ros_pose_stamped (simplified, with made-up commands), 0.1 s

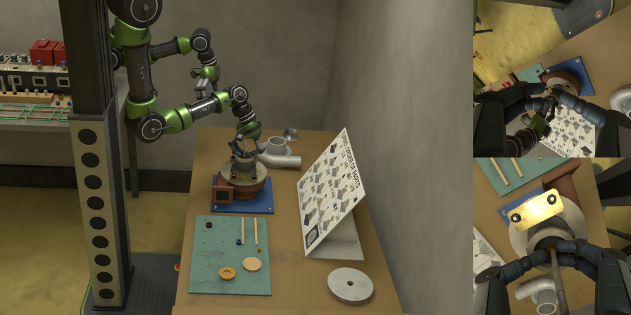R 412 -33 167, -10 2 -100, -93 35 10, 13, tips 0 -16 129, 12 15 131, -12 14 131. L 271 137 289, -3 -58 -82, 55 67 -50, 21, tips 0 19 129, 12 -18 131, -12 -19 130. Base. Camera 341 -1667 1184, 2 85 -53, 100 0 4
right_pose: {position: {x: 0.4118, y: -0.0325, z: 0.1669}, orientation: {x: 0.570, y: -0.820, z: -0.035, w: 0.035}}
right_gripper: {position: 0.0132}
right_thumb: {thumb_x: 0.0000, thumb_y: -0.0156, thumb_z: 0.1289}
right_index: {index_x: 0.0115, index_y: 0.0149, index_z: 0.1308}
right_middle: {middle_x: -0.0115, middle_y: 0.0145, middle_z: 0.1305}
left_pose: {position: {x: 0.2710, y: 0.1372, z: 0.2888}, orientation: {x: 0.277, y: 0.912, z: -0.294, w: 0.074}}
left_gripper: {position: 0.0206}
left_thumb: {thumb_x: 0.0000, thumb_y: 0.0193, thumb_z: 0.1293}
left_index: {index_x: 0.0115, index_y: -0.0182, index_z: 0.1306}
left_middle: {middle_x: -0.0115, middle_y: -0.0185, middle_z: 0.1301}
base: {forward: 0.0000, left: 0.0000, turn_left: 0.000}

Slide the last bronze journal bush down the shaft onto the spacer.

right_pose: {position: {x: 0.4121, y: -0.0326, z: 0.1802}, orientation: {x: 0.570, y: -0.820, z: -0.035, w: 0.036}}
right_gripper: {position: 0.0151}
right_thumb: {thumb_x: 0.0000, thumb_y: -0.0164, thumb_z: 0.1291}
right_index: {index_x: 0.0115, index_y: 0.0153, index_z: 0.1308}
right_middle: {middle_x: -0.0115, middle_y: 0.0148, middle_z: 0.1305}
left_pose: {position: {x: 0.2235, y: 0.1346, z: 0.2691}, orientation: {x: 0.269, y: 0.913, z: -0.308, w: 0.023}}
left_gripper: {position: 0.0207}
left_thumb: {thumb_x: 0.0000, thumb_y: 0.0192, thumb_z: 0.1294}
left_index: {index_x: 0.0115, index_y: -0.0188, index_z: 0.1305}
left_middle: {middle_x: -0.0115, middle_y: -0.0184, middle_z: 0.1302}
base: {forward: -0.0001, left: 0.0000, turn_left: 0.000}
